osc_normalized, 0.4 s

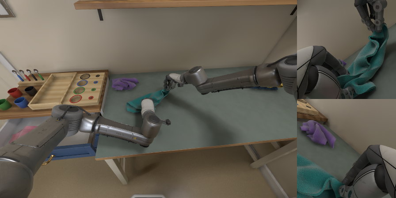R 742 -120 856, 8 24 -97, 83 53 20, 1, tips 18 47 131, 18 64 135, 6 64 135, -11 55 130. L 624 1 808, 52 8 -85, -84 -13 -52, 3, tips 18 -46 130, 24 -66 134, 6 -66 134, -12 -64 132. Base. Head 0 46. Camera 137 -1 1391, 69 0 -72, 0 -100 0

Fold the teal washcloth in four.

[0.000, 0.000, 0.000, 0.000, 0.000, 0.000, 1.00, 0.000, 0.000, 0.000, 0.000, 0.000, 0.000, 0.000, 0.000, 0.000, 0.000, 0.000, 0.000, -0.025, -0.003, -0.003, 0.000, 0.000, 0.000, 1.00, 0.002, -0.017, -0.008, -0.002, 0.014, -0.002, -0.004, 0.013, -0.003, 0.000, 0.015, 0.000, 0.000, 0.000, 0.000, 0.000, 0.000]
